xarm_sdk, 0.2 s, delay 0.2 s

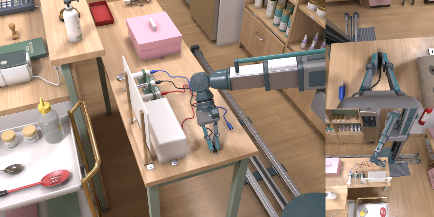R 181 552 20, -64 1 -77, 1 100 0, 11. Camera -562 936 988, 70 -19 -69, -29 -96 -3
arm.set_servo_cartesian([180.9, 552.1, 20.2, -179.9, -39.8, 179.2])
arm.set_gripper_position(98)

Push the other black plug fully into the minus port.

arm.set_servo_cartesian([185.3, 551.7, 44.6, -180.4, -40.2, 174.5])
arm.set_gripper_position(0)
